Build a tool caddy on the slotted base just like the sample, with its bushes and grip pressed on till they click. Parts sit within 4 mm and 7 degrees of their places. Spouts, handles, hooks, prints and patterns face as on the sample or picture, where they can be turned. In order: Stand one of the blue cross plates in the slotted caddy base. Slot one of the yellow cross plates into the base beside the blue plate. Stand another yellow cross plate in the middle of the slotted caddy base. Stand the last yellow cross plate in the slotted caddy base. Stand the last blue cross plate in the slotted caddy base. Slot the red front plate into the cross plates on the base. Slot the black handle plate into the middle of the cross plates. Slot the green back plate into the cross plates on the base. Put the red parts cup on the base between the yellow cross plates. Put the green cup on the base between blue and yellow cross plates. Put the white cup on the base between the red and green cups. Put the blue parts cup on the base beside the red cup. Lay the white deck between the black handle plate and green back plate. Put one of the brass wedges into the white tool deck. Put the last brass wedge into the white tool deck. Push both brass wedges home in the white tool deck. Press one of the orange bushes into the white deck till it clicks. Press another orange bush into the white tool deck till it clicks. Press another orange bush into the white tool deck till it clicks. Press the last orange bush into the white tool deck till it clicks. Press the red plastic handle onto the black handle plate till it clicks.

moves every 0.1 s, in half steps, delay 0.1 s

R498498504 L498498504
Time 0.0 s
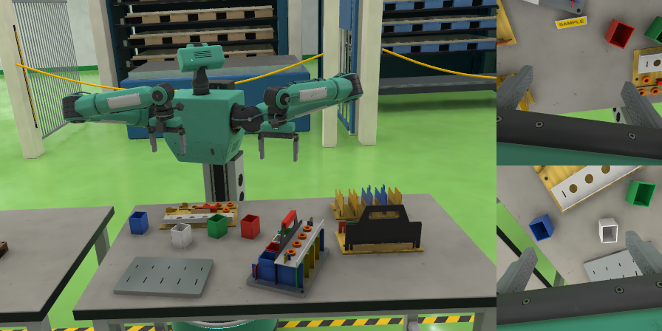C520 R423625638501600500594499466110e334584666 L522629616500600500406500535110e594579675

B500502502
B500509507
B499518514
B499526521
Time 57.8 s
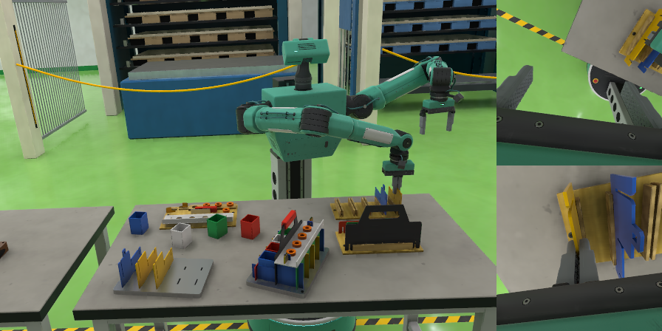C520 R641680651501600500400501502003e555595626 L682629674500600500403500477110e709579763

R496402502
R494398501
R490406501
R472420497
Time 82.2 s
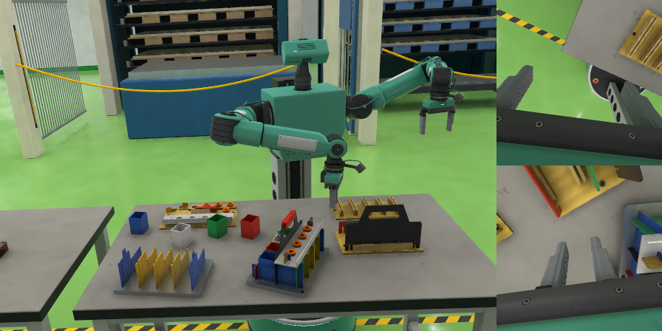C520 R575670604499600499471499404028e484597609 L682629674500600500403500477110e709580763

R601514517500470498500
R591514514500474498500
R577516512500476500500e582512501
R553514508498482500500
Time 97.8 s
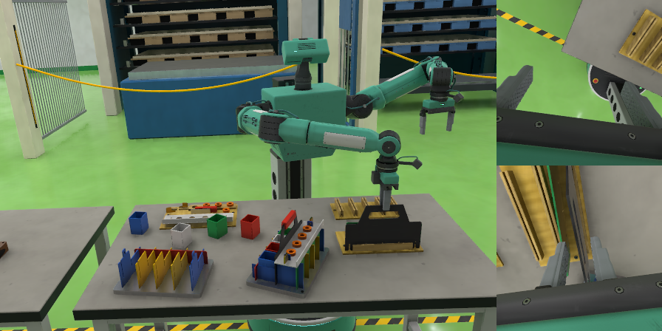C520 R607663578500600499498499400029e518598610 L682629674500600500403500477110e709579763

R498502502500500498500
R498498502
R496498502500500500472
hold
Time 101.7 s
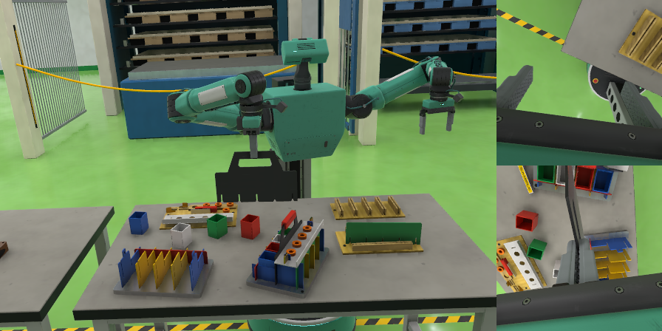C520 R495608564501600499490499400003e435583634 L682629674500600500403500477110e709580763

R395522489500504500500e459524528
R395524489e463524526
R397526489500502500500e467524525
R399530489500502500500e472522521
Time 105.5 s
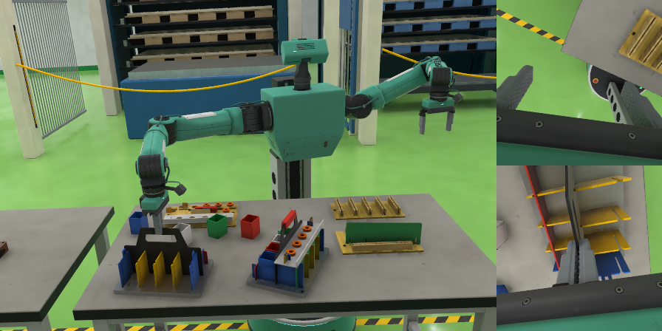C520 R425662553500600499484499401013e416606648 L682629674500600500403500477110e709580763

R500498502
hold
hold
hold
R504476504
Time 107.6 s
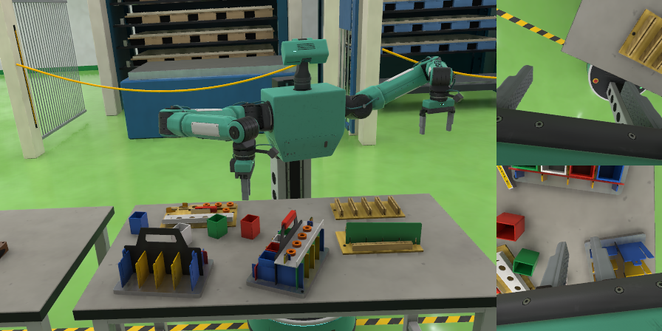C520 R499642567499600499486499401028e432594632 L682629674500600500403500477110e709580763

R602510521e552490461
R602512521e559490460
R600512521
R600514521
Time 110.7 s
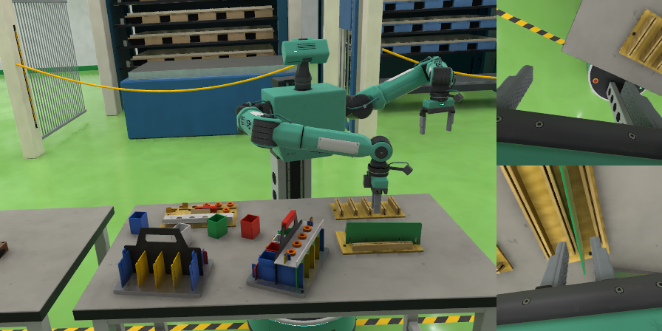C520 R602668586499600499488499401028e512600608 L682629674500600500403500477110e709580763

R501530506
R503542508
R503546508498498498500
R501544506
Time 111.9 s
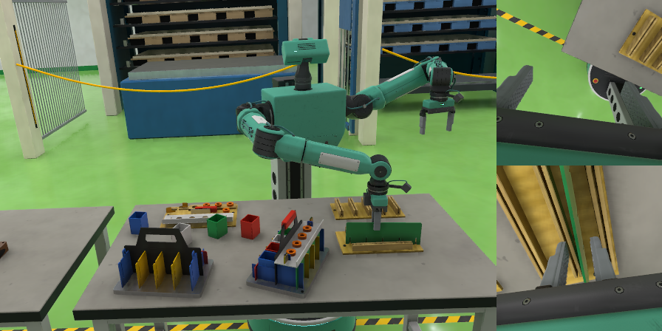C520 R603685588501600499489499401011e513609608 L682629674500600500403500477110e709580763

hold
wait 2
R498490502
R498482502
R498480502
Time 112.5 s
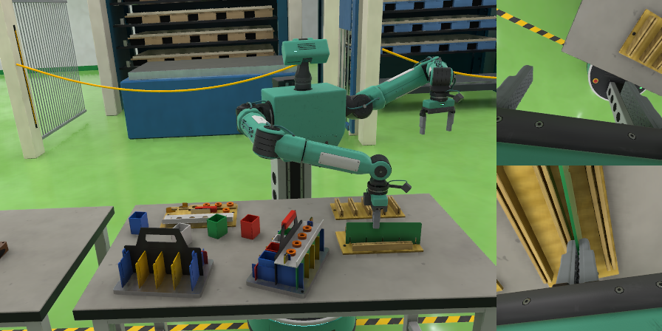C520 R603684588500600499490499401003e513608608 L682629674500600500403500477110e709580763

R498484502
R498488502
hold
hold
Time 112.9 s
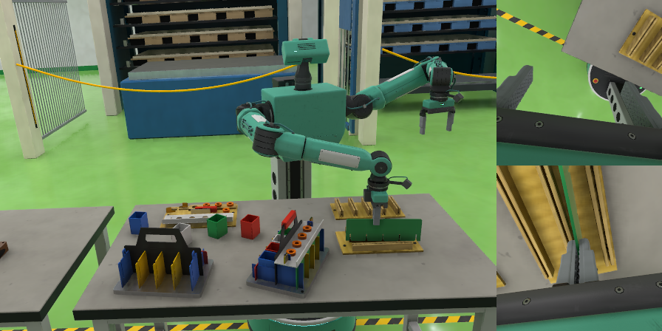C520 R603681588500600499490499401003e513607608 L682629674500600500403500477110e709580763

hold
R498494502 L498494502
R498486502e504488500 L498488502e500486496
R498476502e504476500 L498476504e500476498
R498464502500500498500e504468500 L496464504e500466498
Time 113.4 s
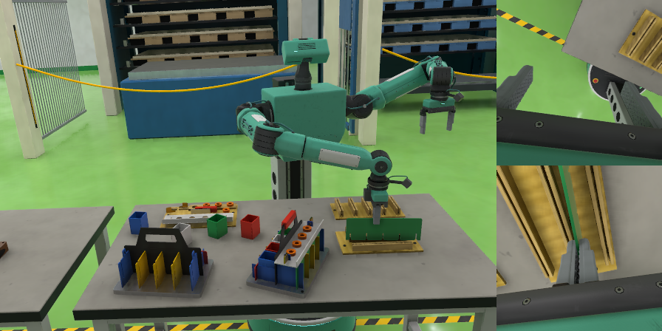C520 R603679587500600499489499401003e513604608 L682627673500600500403500477110e709577763

R496456502e502464500 L496456504e500460496
R496446502e502456500 L498448502e498452496
R498450502e504458500 L498452502e498454496
R498458502e506464501 L498460504e500460496
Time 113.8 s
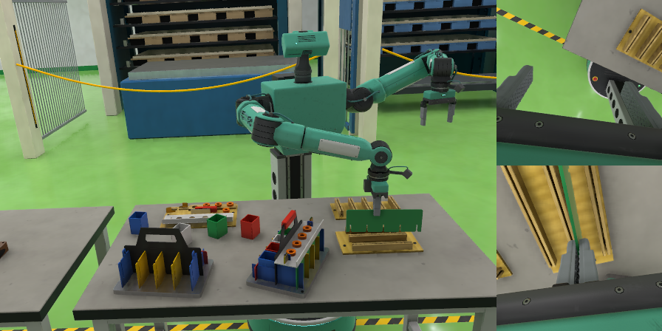C520 R603669588501600499490499401003e513595608 L682617674500600500403500477110e708567763

R498460502e504466500 L498462504e500460496
R498456500e504464500 L498458502e500458496
R498458502e504464500 L496460502e500460496
R496462502e504466500 L496462502e500462496
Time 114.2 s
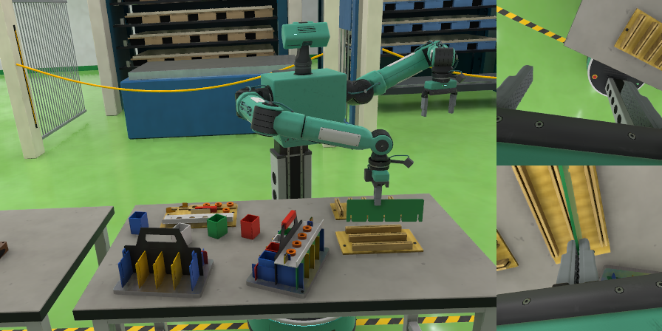C520 R603661587501600499489499401003e513586608 L682609674500600500403500477110e709559763

R498462502e504468500 L498462504e500462496
R498458502e504464500 L498460504e500460496
R498460502e506464501 L498460502e502460496
R498458502e504462500 L496458502e500458496
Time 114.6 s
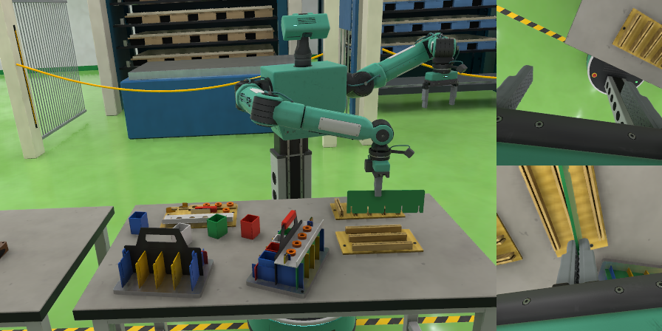C520 R603652587501600499489499401003e513578608 L682600674500600500403500477110e709550763

R498460502e504464500 L496460504e500460496
R496458502e504464500 L498460504e500460496
R496458502e504464500 L498458502e500460496
R498460502e504466500 L498462502e500462496
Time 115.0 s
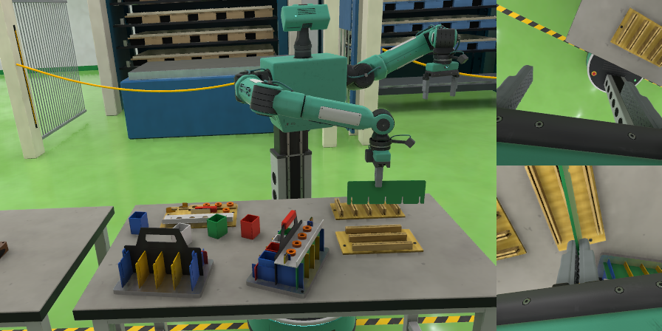C520 R603643587501600499489499401003e513569608 L682590674500600500403500477110e709542763

R498462502e506468501 L496464504e500462496
R498462502e506468501 L496462504e500462496
R498466504e506470501 L498466504e502464496
R496476504e506476501 L498478502e504472496
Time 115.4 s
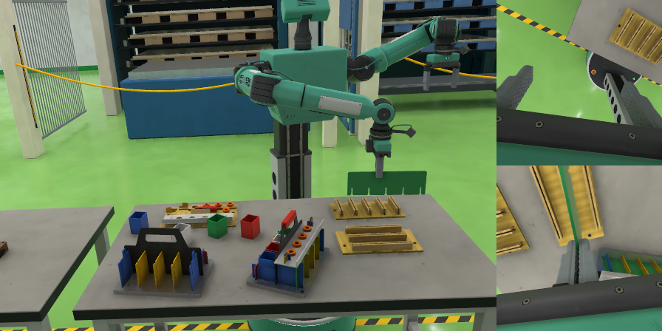C520 R603636587501600499489499401003e513561608 L682584674500600500403500477110e709534763

L498488502e503484494
R498496502
hold
hold
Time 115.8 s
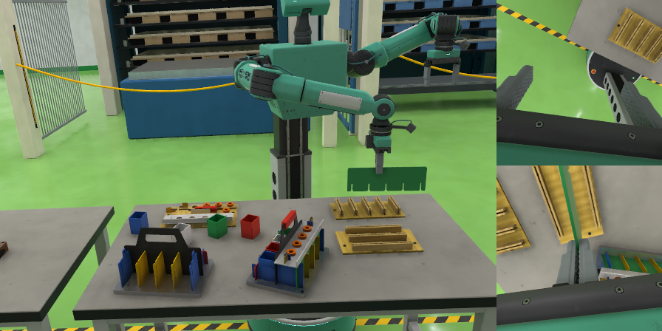C520 R603634587501600499489499401003e513560608 L682582673500600500403500477110e709532763

L496496504
hold
B499496500
B497486500
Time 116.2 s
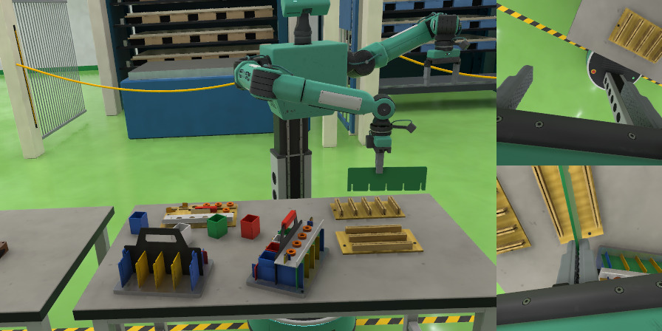C520 R603634588501600499489499401003e512560608 L682582674500600500403500477110e708532763

B494475500
B491465500
B488455499
B487448499
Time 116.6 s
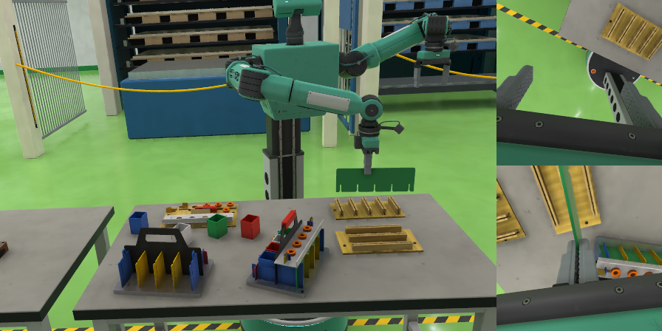C520 R584634587501600499489499401003e496559608 L663582673500600500403500477110e693531763

B486442499
B485440499
B484438499
B485439499
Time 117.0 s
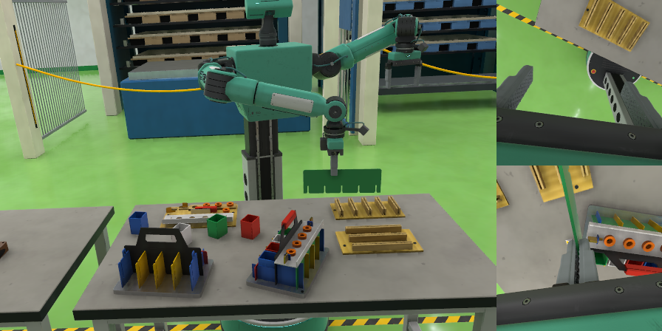C520 R559634587501600499489499401003e469559608 L638582673500600500403500477110e666532762

B486442499
B487447499
B489454500
B491462500
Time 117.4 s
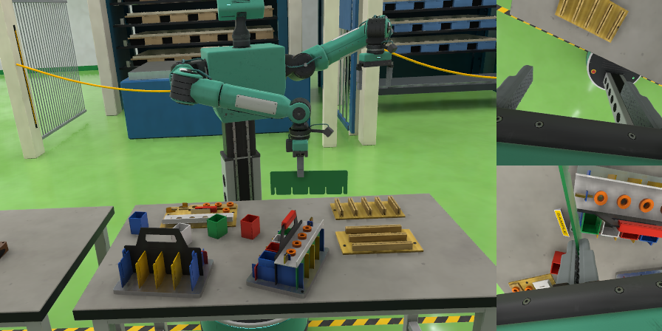C520 R534634587501600499489499401003e444560608 L613581673500600500403500477110e641533762

B493472500
B495483499
hold
hold
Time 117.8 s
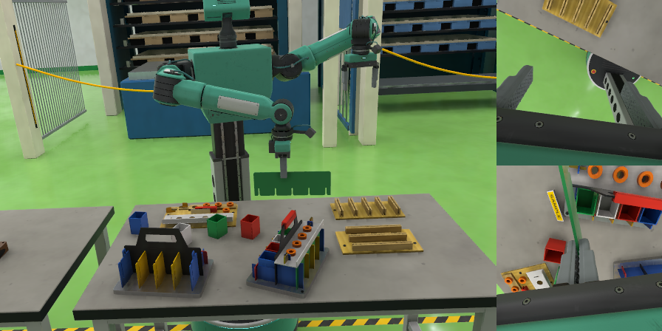C520 R525634587501600499489499401003e436560608 L604581673500600500403500478110e633532762

hold
hold
hold
hold
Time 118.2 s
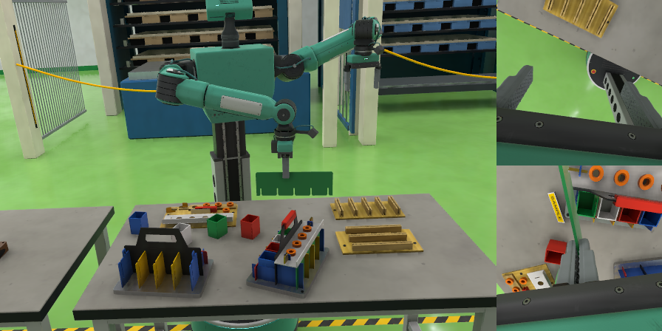C520 R527634587501600499489499401003e436559608 L606582673500600500403500477110e633532762

hold
hold
hold
R485490490
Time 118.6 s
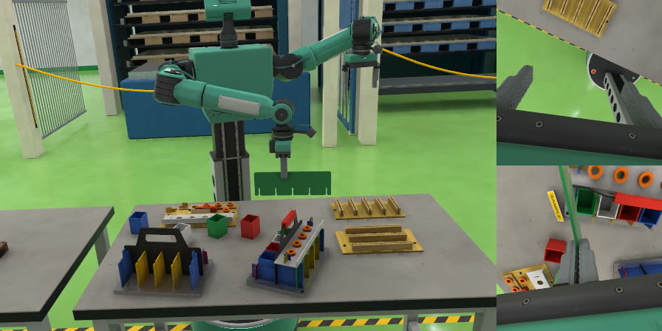C520 R526634587501600499489499401003e436559608 L605582673500600500403500478110e633532762

R466484477
R442482458
R427484447
R418486440500502500500
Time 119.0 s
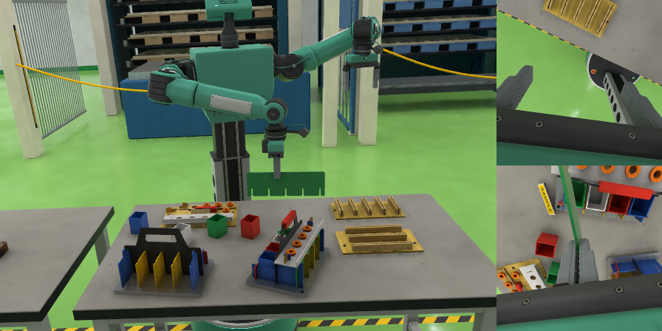C520 R515631579501600499489499401003e426558607 L605582673500600500403500478110e633532762

R415490441500502500500
R413494443
R413496447
R410496451500502500500
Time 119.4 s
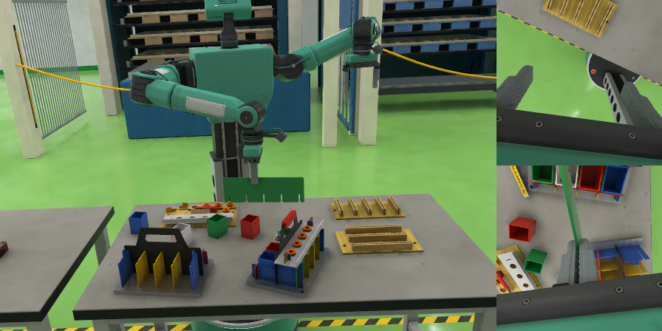C520 R496630565501600499488500401003e413559608 L605582673500600500403500477110e633533762

R408498453
R406500454e453500505
R404502456
R404504458
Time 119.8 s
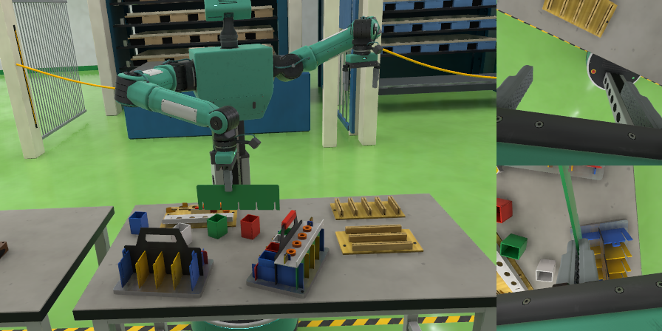C520 R476630554501600499487500401003e400559609 L605582673500600500403500478110e633532762

R403508464500502500500
R403508466
R402512470
R400516472
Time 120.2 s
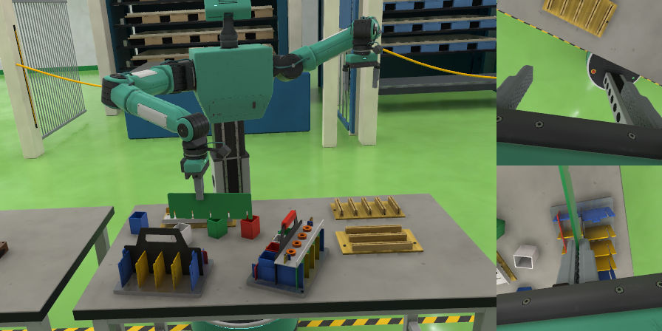C520 R455633546501600499486500401003e389561612 L605582673500600500403500478110e633533762

R400520474
R404524478500502500500
R405530483e466514515 L498498504
R407540485e471516513
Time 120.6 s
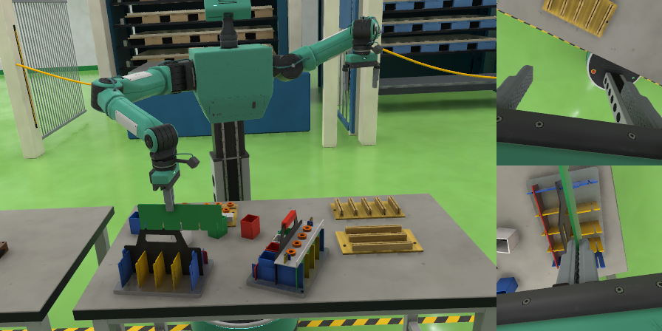C520 R433639541500600500485500401003e379564616 L605582673500600500403500478110e633532762

R415548488
R435554492
R454556495
R476544500
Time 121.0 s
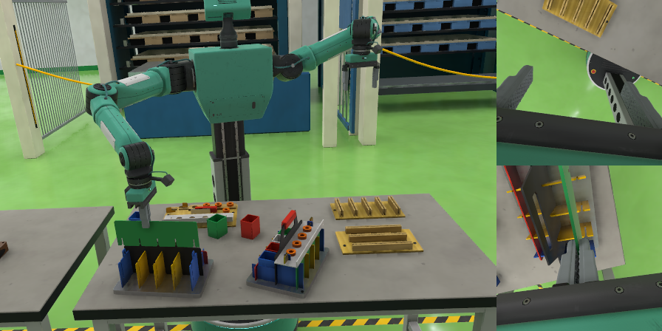C520 R418652538500600500485500401003e375570618 L605582673500600500403500477110e633532762

R492530501
R500514502
hold
hold
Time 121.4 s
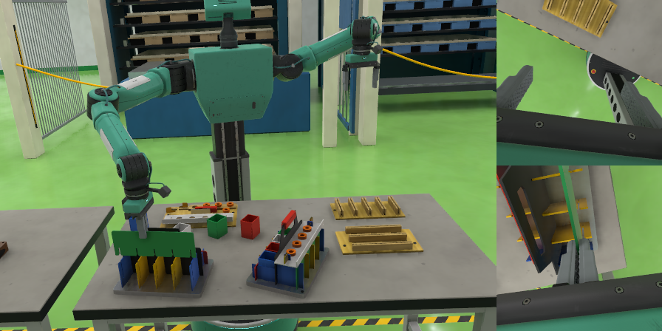C520 R417656538500600499486499401003e376573618 L605582673500600500403500478110e633532762

hold
hold
R496512502498502500500
R494526501
R496530502
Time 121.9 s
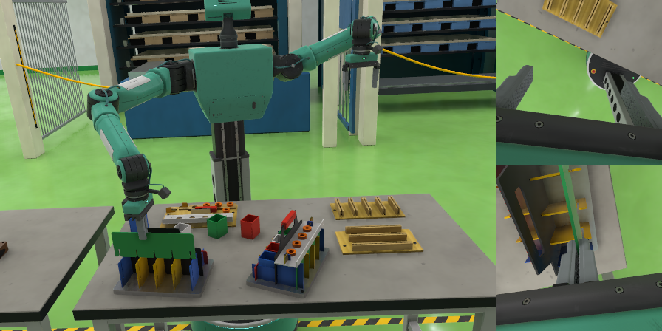C520 R416659538500600499485499401003e376574618 L605582673500600500403500478110e633532762

R498526500
R500530502
R500538502
R500546502
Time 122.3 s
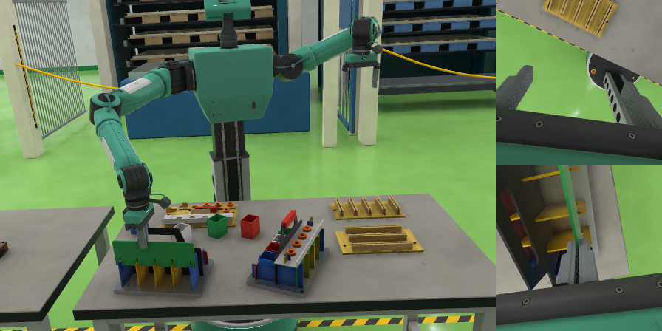C520 R416667538500600499485499401003e378578617 L605582673500600500403500477110e633532762

R500548502
R498548502
R498544502
R500538502
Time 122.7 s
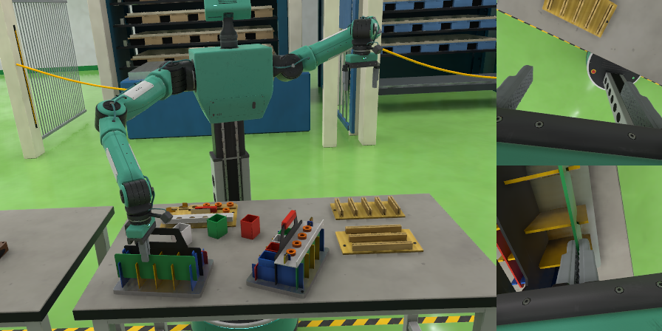C520 R416680538500600499485499401003e382585617 L605582673500600500403500478110e633532762

R500530502
R500514502
hold
hold
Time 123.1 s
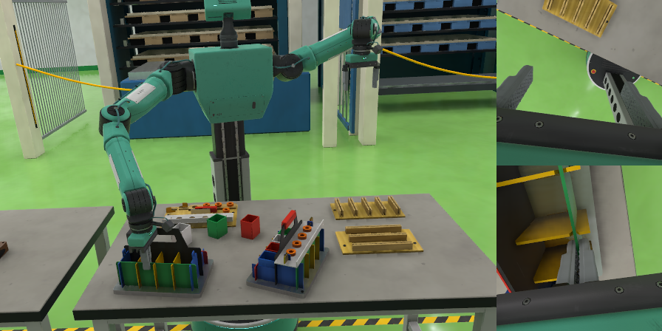C520 R416683537500600499485499401003e384587617 L605582673500600500403500478110e633532762

R498500502500502498512
hold
R500498502500500500500
hold
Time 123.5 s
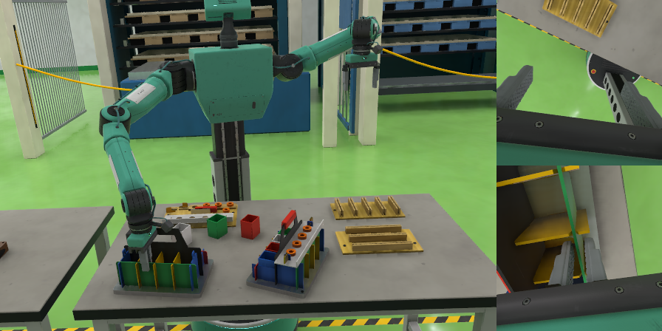C520 R416683537500600499484499401015e384588617 L605582673500600500403500478110e633532762

hold
R498498504
hold
hold
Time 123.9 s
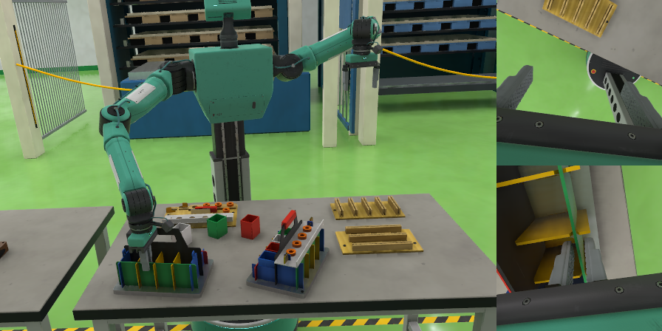C520 R416683538500600499484499401015e384588617 L605582673500600500403500478110e633532762

hold
R500476502
R500448502
R498420504e480452498
R497402506
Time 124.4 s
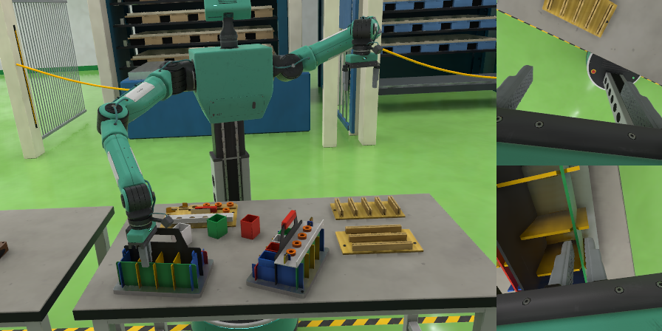C520 R416673537500600499484499401015e380581617 L605582673500600500403500477110e633533762

R507398513
R518408522500502500500
R534426540500506500500
R551446557500508500500
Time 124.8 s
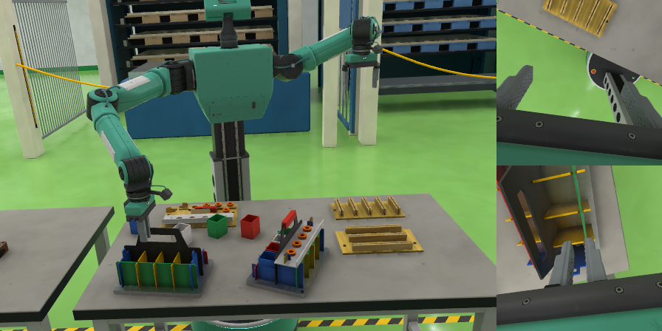C520 R421653542500600498482498402015e373570619 L605582673500600500403500477110e633532762

R563468571502508500500
R571484577502508500500
R575498578500510500500
R574508580500510500511e511494493
